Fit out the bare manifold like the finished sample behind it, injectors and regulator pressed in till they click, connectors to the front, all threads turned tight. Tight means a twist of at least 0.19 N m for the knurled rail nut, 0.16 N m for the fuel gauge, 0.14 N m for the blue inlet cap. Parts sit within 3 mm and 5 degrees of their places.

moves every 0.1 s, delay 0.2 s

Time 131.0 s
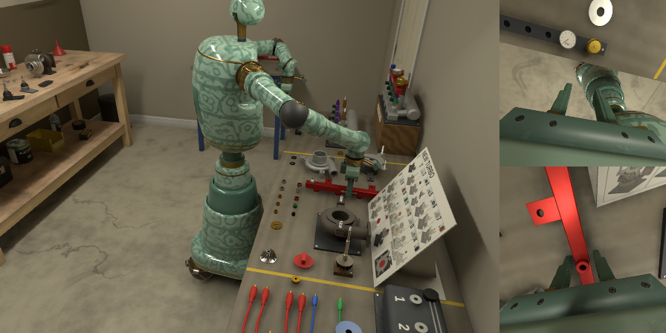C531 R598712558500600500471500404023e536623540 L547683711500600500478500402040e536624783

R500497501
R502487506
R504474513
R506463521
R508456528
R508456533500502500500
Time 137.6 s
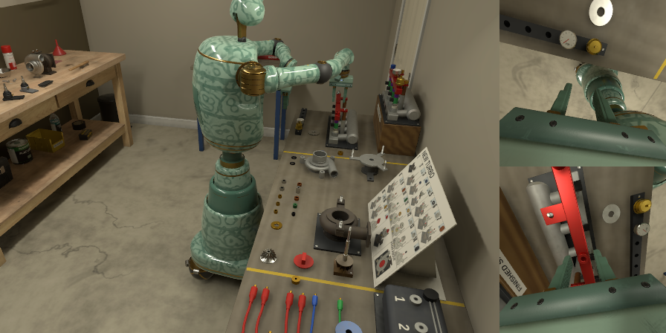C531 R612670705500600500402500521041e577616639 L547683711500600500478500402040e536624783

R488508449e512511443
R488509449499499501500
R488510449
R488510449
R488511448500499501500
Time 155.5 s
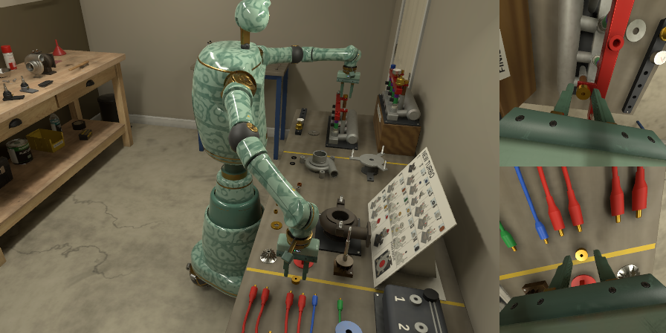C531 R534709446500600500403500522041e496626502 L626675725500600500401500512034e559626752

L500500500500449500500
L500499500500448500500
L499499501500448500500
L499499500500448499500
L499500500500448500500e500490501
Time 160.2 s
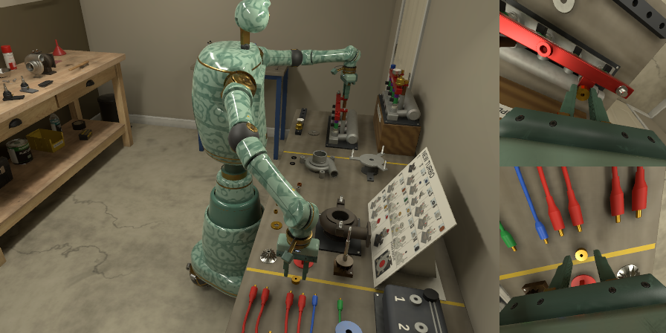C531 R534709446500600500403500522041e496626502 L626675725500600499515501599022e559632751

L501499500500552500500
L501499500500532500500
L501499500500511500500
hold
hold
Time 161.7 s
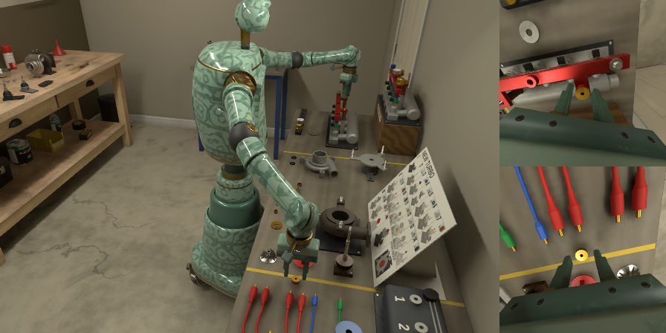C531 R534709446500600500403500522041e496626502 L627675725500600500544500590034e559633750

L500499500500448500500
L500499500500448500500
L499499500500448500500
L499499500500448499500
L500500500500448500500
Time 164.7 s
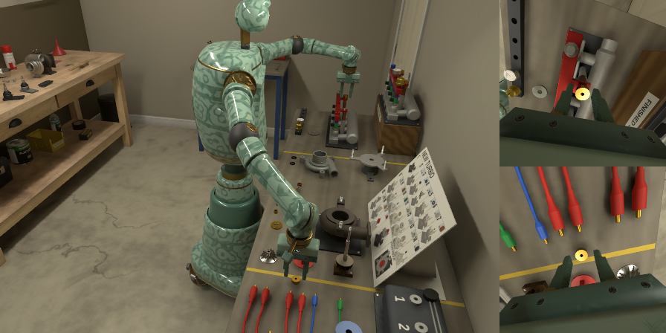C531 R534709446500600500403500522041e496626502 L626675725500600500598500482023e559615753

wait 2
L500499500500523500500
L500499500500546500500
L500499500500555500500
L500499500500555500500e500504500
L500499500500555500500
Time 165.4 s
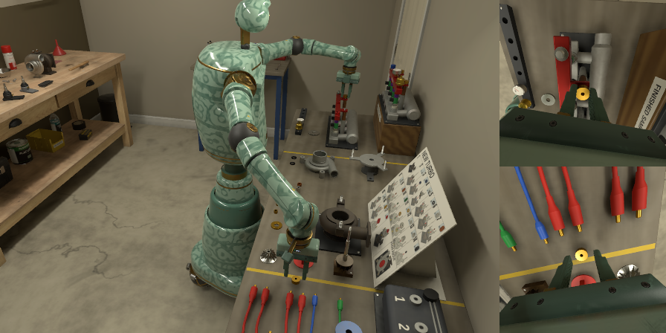C531 R534709446500600500403500522041e496626502 L626675725500600500581500441022e559617753

L500499500500555500500
L500499500500556500500
L500499500500556501500
L500499500500556501500
L500499500500555500500
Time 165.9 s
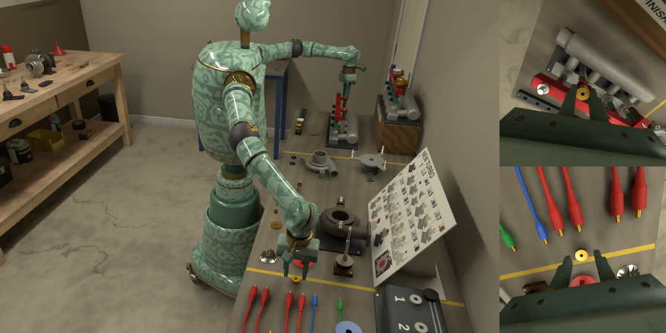C531 R534709446500600500403500522041e496626502 L626675725500600500490500401022e558620753

L500499500500555500500
L500499500500555500500
L500499500500556500500
L500499500500555500500
L500499500500555501500
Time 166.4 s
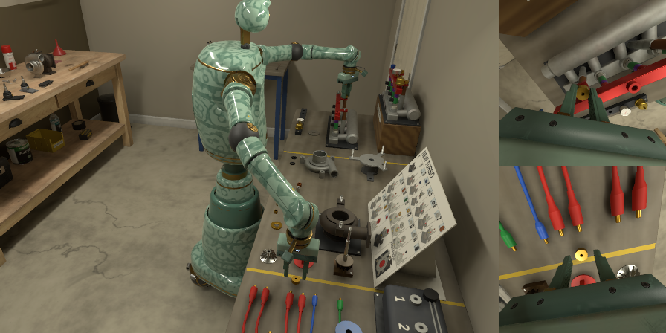C531 R534709446500600500403500522041e496626502 L626675725500600500409500459022e558625753

L500499500500556501500
L500499500500556500500
L500499500500555500500
L500499500500555500500e501503499
L500499500500555500500
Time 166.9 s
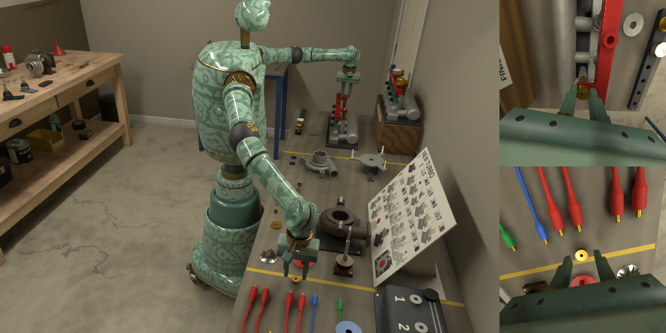C531 R534709446500600500403500522041e496626502 L626675725500600500419500558022e558629752

L500499500500555500500
L500499500500556500500
L500499500501556500500
L500499501501555500500
L500499501501556501500
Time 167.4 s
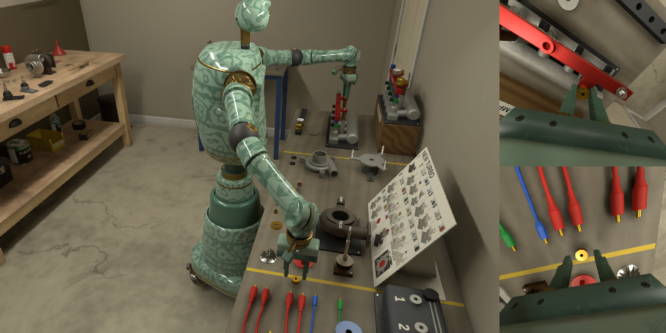C531 R534709446500600500403500522041e496626502 L626675725500600500510500600022e559632751

L500499501501552501500
L500499501500532500500
L500499501500511500500
hold
hold
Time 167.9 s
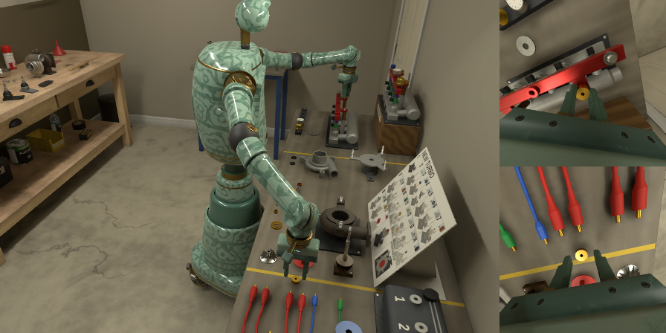C531 R534709446500600500403500522041e496626502 L626676725500600500579500562022e559635750

L500499501500499500512
hold
hold
L500500500500500500500
L500500500500496500500
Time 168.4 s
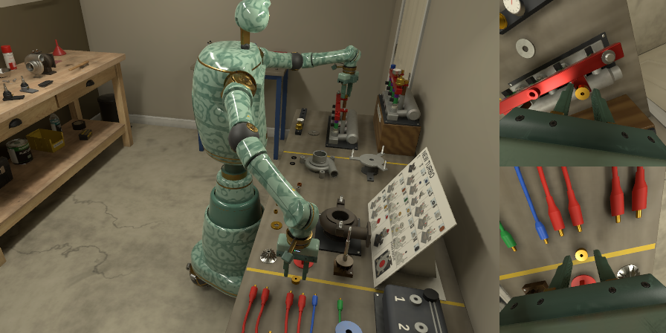C531 R534709446500600500403500522041e496626502 L626675725500600500579500562034e559635750

L500500500500478500500
L499500500500459500500
L499499500500450499500
L499499500500448500500
L500499500500448500500
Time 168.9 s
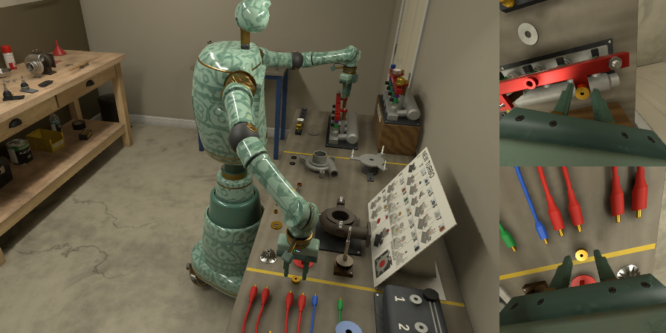C531 R534709446500600500403500522041e496626502 L626675725500600500547500588034e559633750

L500500500500448500500
L499499500500448500500
L499499500500448500500
L500499501500448499500
L500500501500448499500
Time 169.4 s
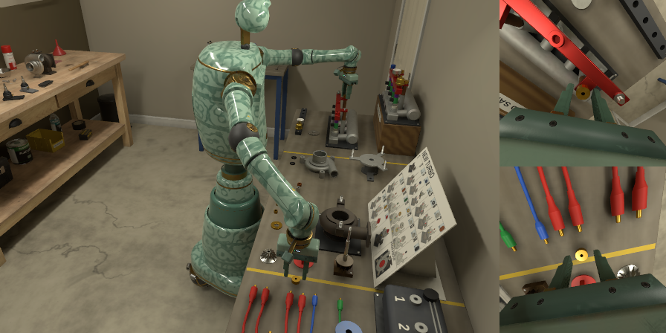C531 R534709446500600500403500522041e496626502 L626675725500600500453500588034e559629751

L499500500500448500500
L499500499500449500500
L500499500500448500500
L500499500500448500500
L499499500500448500500
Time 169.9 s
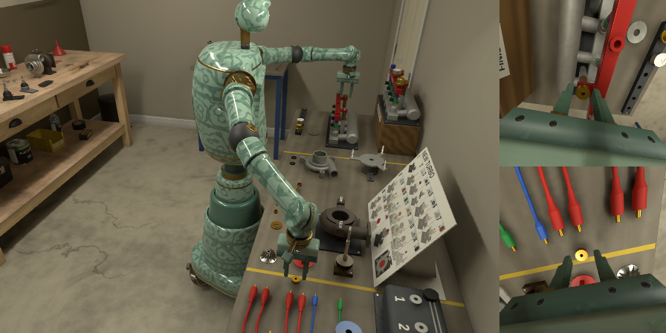C531 R534709446500600500403500522041e496626502 L626675725500600500400500510034e559626752

L499500500500449500500
L500500500500448500500
L500499501500448500500
L499499500500448500500
L499499500500448500500
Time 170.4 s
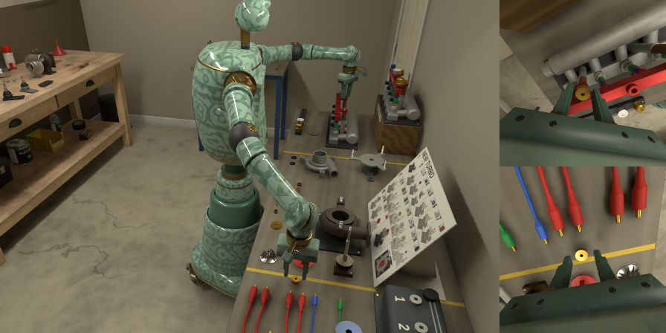C531 R534709446500600500403500522041e496626502 L627675725500600500437500422034e559622753

L500500500500448499500e500490501
L500500500500449499500
L499499500500448500500
L499499500500448500500
L500499500500448500500
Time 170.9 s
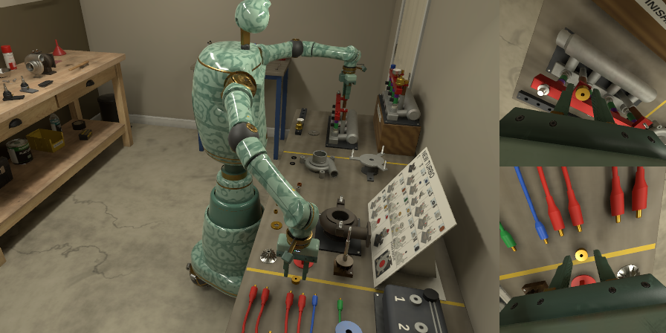C531 R534709446500600500403500522041e496627502 L626675725500600500529500404034e559618753

L500499500500448500500
L499500500500448500500
L499500500500452499500
L500499500500470499500
L500499500
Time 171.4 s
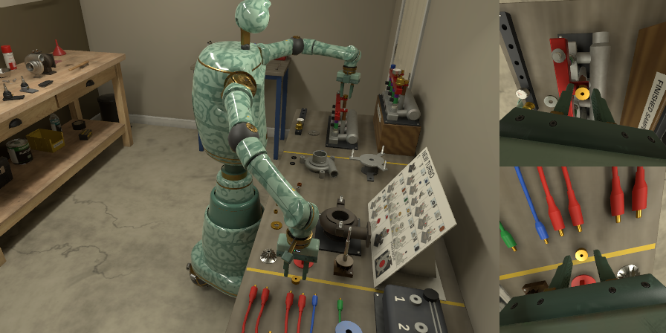C531 R534709446500600500403500522041e496627502 L626675725500600500596500471034e559615753

hold
L499500501500500500466
hold
hold
hold
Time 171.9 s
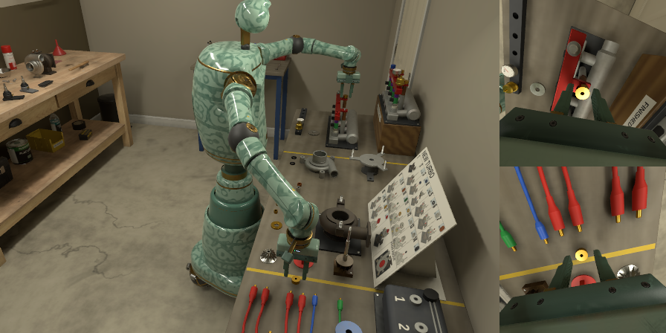C531 R534709446500600500403500522041e496627502 L626675725500600500599500488022e559614753

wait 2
L500500500500523500500
L500500500500545500500
L500500500500552500500
L500500500500552500500
L500500500500553501500
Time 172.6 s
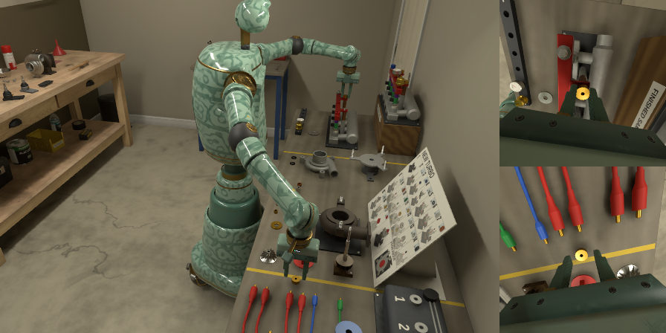C531 R534709446500600500403500522041e496627502 L626675725500600500585500448022e559617753

L500500500500553501500e500503499
L500499500500553500500
L500499500500553500500
L500499500500553500500
L500499500500552500500
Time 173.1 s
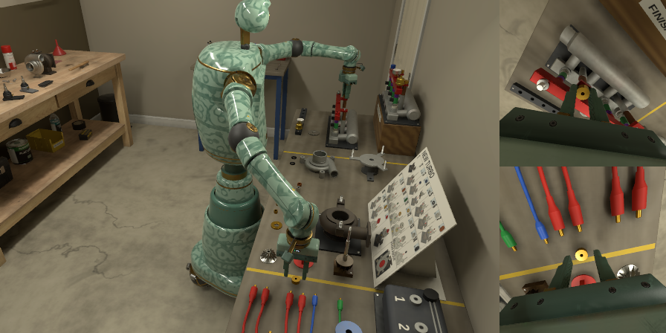C531 R534709446500600500403500522041e496626502 L626675725500600500502500400022e558620753

L500499500500552500500
L500499500500553500500
L500499500500553500500
L500499500501553500500
L500499500501553500500
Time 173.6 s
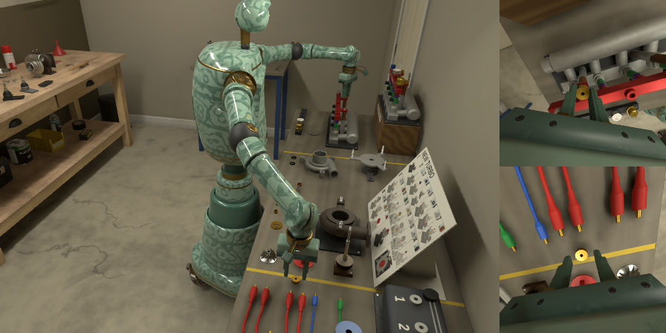C531 R534709446500600500403500522041e496626502 L626675725500600500418500443022e558624753

L500499500500553500500
L500499500500552500500
L500499500500553500500
L500499500500553500500
L500499500501553500500
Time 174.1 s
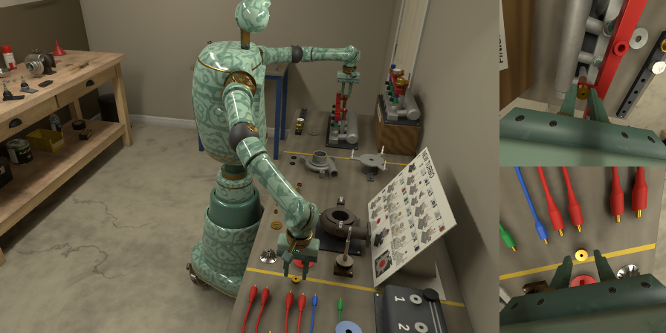C531 R534709446500600500403500522041e496626502 L626675725500600500408500538022e558628752

L500499500501553500500
L500499500500553500500
L500499501500553500500
L500499501501553500500
L500499501501553500500
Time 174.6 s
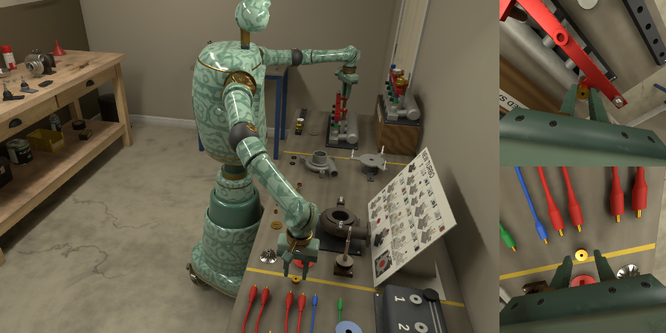C531 R534709446500600500403500522041e496626502 L626675725500600500482501598022e559632751

L500499501501553500500
L500499501501552500500
L500499501501549500500
L500499501501531500500
L500499501501511500500
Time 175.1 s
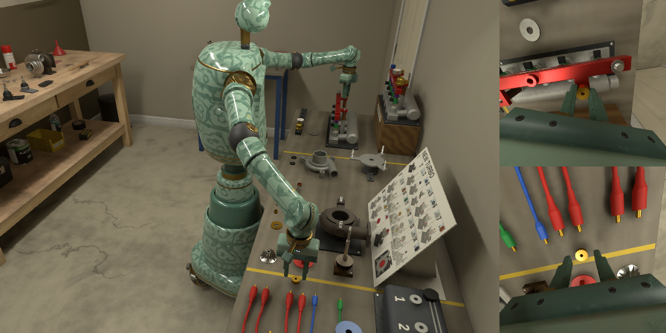C531 R534709446500600500403500522041e496626502 L626676725500600499572500569022e559636749

hold
hold
L500499501501499500512
hold
hold
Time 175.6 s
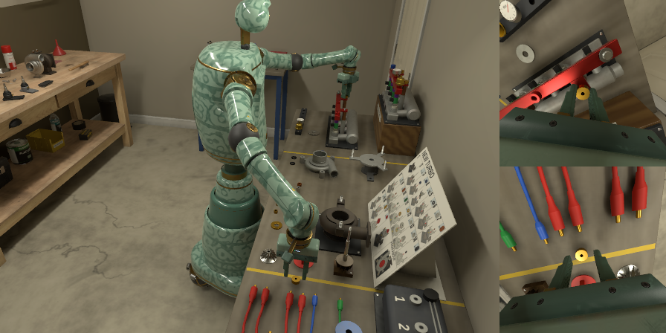C531 R534709446500600500403500522041e496626502 L626676725500600499584500554022e559636749

hold
L500499500500497500500
L500499500500478500500
L500500500500458500500
L499500500500450500500
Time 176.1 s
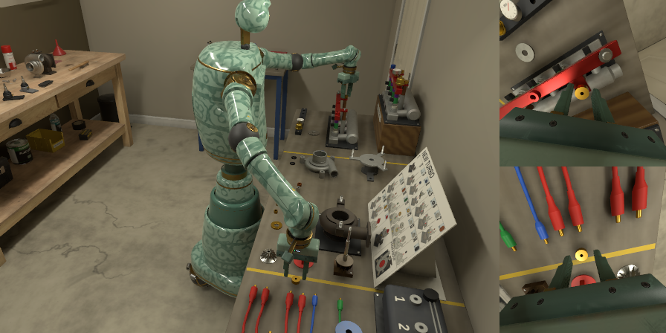C531 R534709446500600500403500522041e496626502 L626675725500600500575500566034e559636749

L499500500500449500500
L499500500500448499500
L500499500500448499500
L500499500500448500500
L499500500500448500500
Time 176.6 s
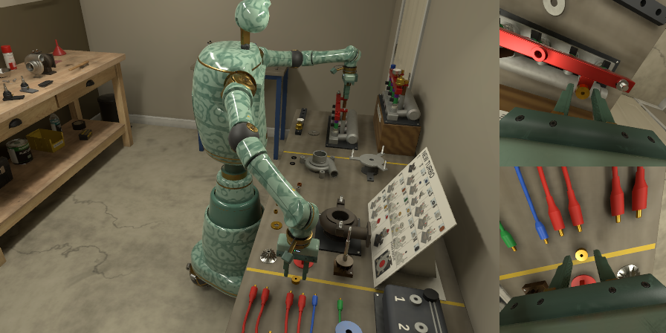C531 R534709446500600500403500522041e496626502 L626675725500600500489500599034e559632751

L499500500500448500500
L500499501500448500500
L500499501500448500500
L499499500500448499500
L499500500500448499500e499490503
